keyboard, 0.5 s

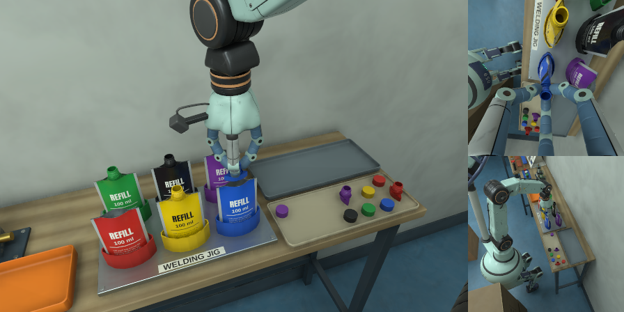R -12 344 424, 0 100 0, 3 0 100, 14, tips 0 -15 145, 13 8 146, -13 7 146. Camera 523, -3 61 79, 100 4 0

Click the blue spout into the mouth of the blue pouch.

> d1 f15 q4 z12
